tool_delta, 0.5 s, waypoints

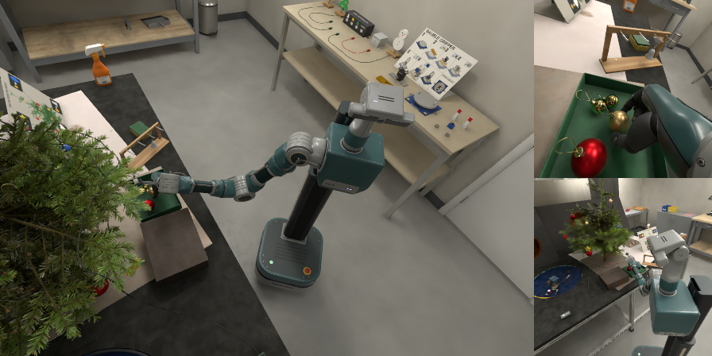R -328 1103 702, -29 95 -9, -29 0 96, 22, tips 15 21 124, 15 72 125, 7 44 66, -10 42 58, -21 41 53. Base. Camera 1137, 12 80 59, 99 -15 0

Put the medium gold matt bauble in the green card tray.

R499500503500500500485t500505500i500496500m499500501r500500501l500500501 B500500500
